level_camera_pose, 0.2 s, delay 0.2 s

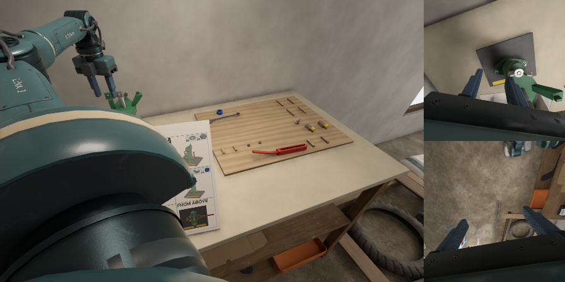R 489 188 -205, 0 100 0, -58 0 81, 110. L -358 326 636, 0 100 0, 99 0 -16, 46. Base. Head 54 40. Camera 557, 0 64 76, 100 0 0
R622547199500600500442500581110 L411582409500600500599500484046 B500500500 E500500

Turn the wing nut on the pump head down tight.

L411581417499600500599501484046
